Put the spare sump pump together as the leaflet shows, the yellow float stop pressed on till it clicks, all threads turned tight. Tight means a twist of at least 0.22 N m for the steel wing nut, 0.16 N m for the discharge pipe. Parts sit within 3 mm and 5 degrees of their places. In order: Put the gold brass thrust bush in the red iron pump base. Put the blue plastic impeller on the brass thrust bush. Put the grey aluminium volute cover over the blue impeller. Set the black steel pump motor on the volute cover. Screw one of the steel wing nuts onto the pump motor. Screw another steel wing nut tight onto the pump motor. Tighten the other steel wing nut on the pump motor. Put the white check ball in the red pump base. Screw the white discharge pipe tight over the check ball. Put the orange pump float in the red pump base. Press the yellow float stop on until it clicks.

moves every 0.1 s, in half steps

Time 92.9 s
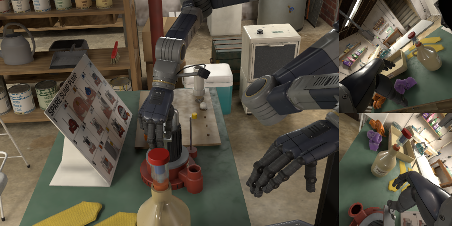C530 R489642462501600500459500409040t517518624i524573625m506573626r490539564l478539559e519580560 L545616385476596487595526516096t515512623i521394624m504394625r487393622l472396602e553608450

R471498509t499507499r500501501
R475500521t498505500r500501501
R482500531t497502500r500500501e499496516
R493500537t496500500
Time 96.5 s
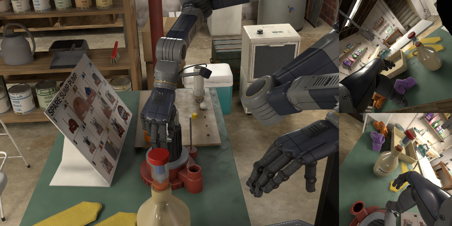C530 R490643462500600501463501407043t518515625i524573625m506573626r490540566l478539559e520580561 L545615385476596487595526516096t515512623i521394624m504394625r487393622l472396602e553608450

R470498501t500508500e499500489
R471500514t497507500e501504502
R476500523498498501500t496505499e502506508
R484500532t494503499e503504521
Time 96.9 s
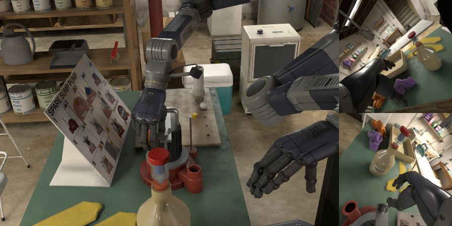C530 R484642463500600500463500407035t520524625i524573625m506573626r490540566l478539559e520581561 L545616384476596487595526516096t515512623i521394624m504394625r487393622l472396602e553608450

R493500537
R507500537t494497500
R517502534
R527502524t497494501
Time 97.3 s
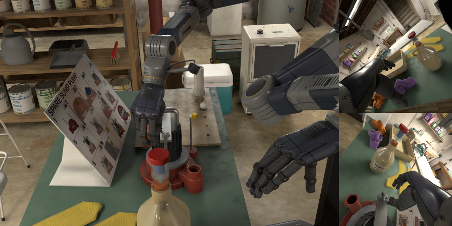C530 R484642470500600500463500407032t514527623i524573625m506573626r490540566l478539559e520581567 L545616384476596487595526516096t515512623i521394624m504394625r487393622l472396602e553608450

R534500515500498500500t499493501
R537498502t501493501
R534500492t502494501
R529500482t503495501
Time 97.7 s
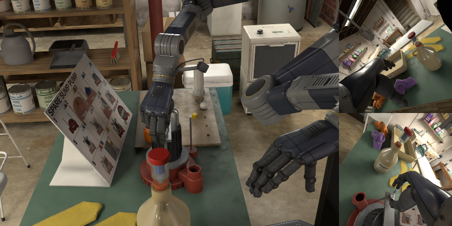C530 R491643471500600500464500407038t511520624i524573625m506573626r490540566l478539559e521582570 L545616385476596487595526516096t515512623i521394624m504394625r487393622l472396602e553608450

R523498473t504497500e492492475
R510498471t505499500
R500498469500498500500t506502500
R491498471t506505500
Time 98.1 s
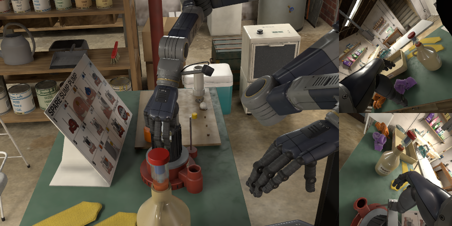C530 R493643465500600500465500406045t513514625i524573625m506573626r490540566l478539559e520581565 L545616385476596487595526516096t515512623i521394624m504394625r487393622l472396602e553608450

R482498476t505507500
R473498486t502508499
R470498497t500508499
R471500509t498508499
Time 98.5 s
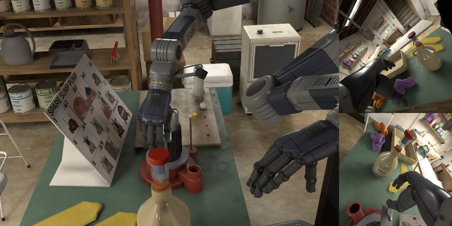C530 R488643462500600500465500406040t519518624i524573625m506573626r490540566l478539559e520581560 L545616384476596487595526516096t515512623i521394624m504394625r487393622l472396602e553608450

R474500519t497506500
R481500529t496504500
R491500536500498500500t494501500
R502500537t494498500e502498528
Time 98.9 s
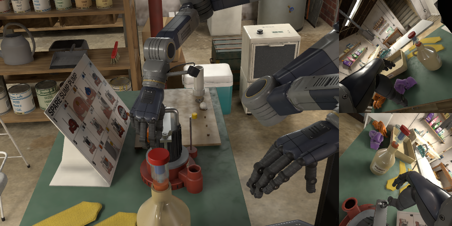C530 R484643466500600500465500406032t518526624i524573625m506573626r490540566l478539559e520582563 L545616384476596487595526516096t515512623i521394624m504394625r487393622l472396602e553608450

R510500535t494496500
R521500530t496494500
R532502520t497493501
R536500505t500493501
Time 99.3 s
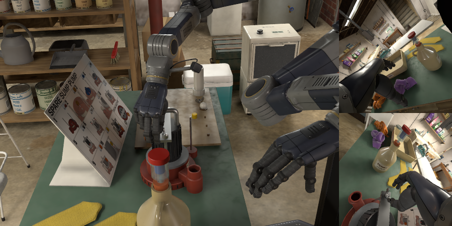C530 R487643472500600500466500406034t511524624i524573625m506573626r490540566l478539559e521582569 L545616385476596487595526516096t515512623i521394624m504394625r487393622l472396602e553608450

R531498496t502494501
R520498495t503495500
Rt505497500
Rt506498500
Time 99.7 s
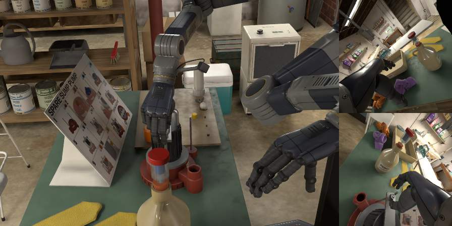C530 R491643471500600500466500406040t511518624i524573625m506573626r490540566l478539559e521582570 L545616385476596487595526516096t515512623i521394624m504394625r487393622l472396602e553608450

hold
R504498500t505501501
R507498497t505502501
R510498493499498503500
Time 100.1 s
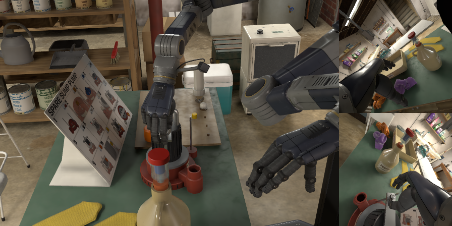C530 R491643470501600500466500406041t514517625i524573625m506573626r490540566l478539559e521582569 L545616385476596487595526516096t515512623i521394624m504394625r487393622l472396602e553608450

R512498492t504503500
R509500491500500500500
R509500491t503503499
R506498490t503504499
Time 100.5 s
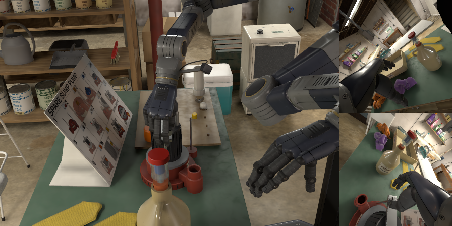C530 R493643469500600500467500406040t516518625i524573625m506573626r490540566l478539559e521582568 L545616385476596487595526516096t515512623i521394624m504394625r487393622l472396602e553608450

R506498488
R506498488
R503498488t502505500
R499498489e496494487
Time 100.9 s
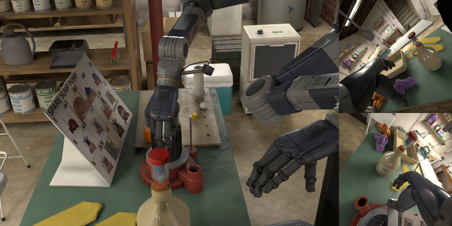C530 R493643466500600500467500406040t517518624i524573625m506573626r490540566l478539559e521582566 L545616385476596487595526516096t515512623i521394624m504394625r487393622l472396602e553608450

R497498490t500505500
R497498490t499506499
R496498491
R494498492
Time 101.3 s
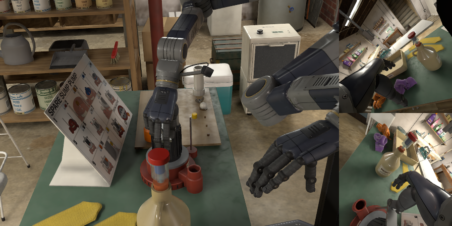C530 R492643464500600500467500406038t518520624i524573625m506573626r490540566l478539559e520581564 L545616385476596487595526516096t515512623i521394624m504394625r487393622l472396602e553609450

R494498492t498504499
R493498495t497504499
R489500496
R490500498t496503500
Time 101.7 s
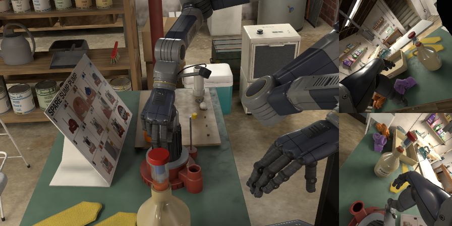C530 R491643462500600500467500406037t518521624i524573625m506573626r490540566l478539559e520581561 L545616385476596487595526516096t515512623i521394624m504394625r487393622l472396602e553609450

R488498499t495503500
R487498502
R488500503t495503499
R487500504t494503499
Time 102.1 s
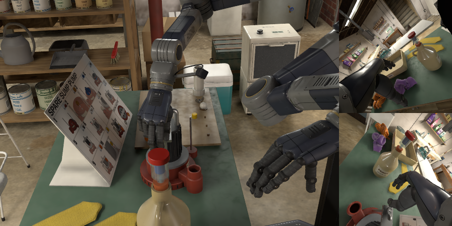C530 R489643462500600500467500406037t517521625i524573625m506573626r490540566l478539559e520582560 L545616384476596487595526516096t515512623i521394624m504394625r487393622l472396602e553609450

R487500506t494502499
R486498509
R486498511t493502500
R486498511
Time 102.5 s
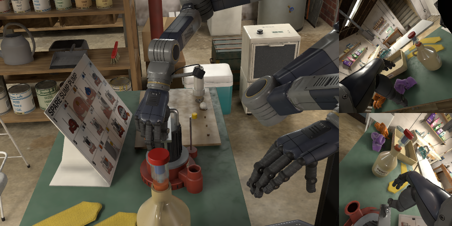C530 R487643462500600500467500406036t517522624i524573625m506573626r490540566l478539559e520582560 L545616384476596487595526516096t515512623i521394624m504394625r487393622l472396602e553609450

R487500511t492501500
R489500510t492500499
hold
Rt491498499
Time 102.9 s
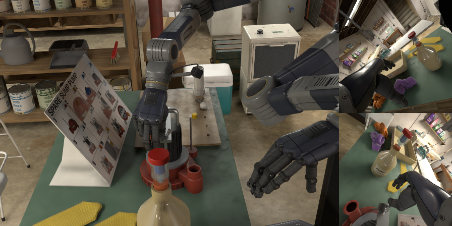C530 R486643463500600500466500406035t517523624i524573625m506573626r490540566l478539559e520582560 L545616384476596487595526516096t515512623i521394624m504394625r487393622l472396602e553609450

hold
R495500509t491497499
hold
R495490509t491497499
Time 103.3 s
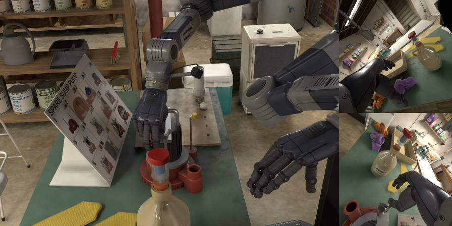C530 R486643462500600500466500406035t515523624i524573625m506573626r490540566l478539559e520582560 L545616384476596487595526516096t515512623i521394624m504394625r487393622l472396602e553609450

R495468509t491496500
R496442511e493466508
R503416510t500496501e490454507
R510408520500498500500t506497501i500502500m500503500e493454521
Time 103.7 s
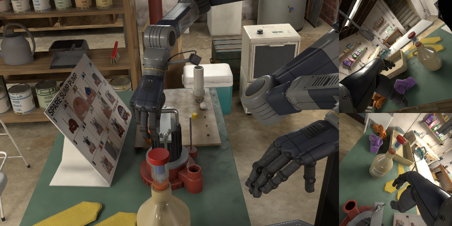C530 R485631464500600500466500406039t507519624i524573625m506573626r490540566l478539559e519575562 L544616385476596487595526516096t515512623i521394624m504394625r487393622l472396602e553608450

R516424548500494500500t507499501e499470545
R522452572500484500500t506499500i500502500e509490565
R524480586500472500500t503500500e518508574
R527504596500466500500e526524576
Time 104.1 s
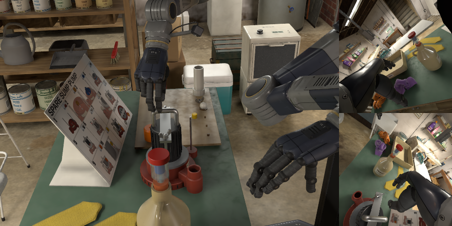C530 R489620477499600500478500403043t515518624i524576625m506576626r490540566l478539559e520572576 L545616384476596487595526516096t515512623i521394624m504394625r487393622l472396602e553608450

R527518602502466499500e532530576
R531524605501466497500e540536574
R533526604501466497500e545536569
R530528603500468500500e547530564
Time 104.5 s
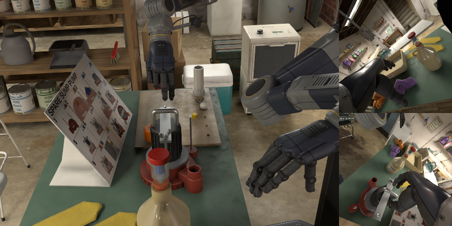C530 R495624500499600500503500400043t515518625i524576625m506576626r490540566l478539559e529579593 L545616385476596487595526516096t515512623i521394624m504394625r487393622l472396602e553608450

R530530603500470500500e548526559
R531530605502468499500e549526552
R531528605502468499500e546518544
R530528603501468497500e547514542
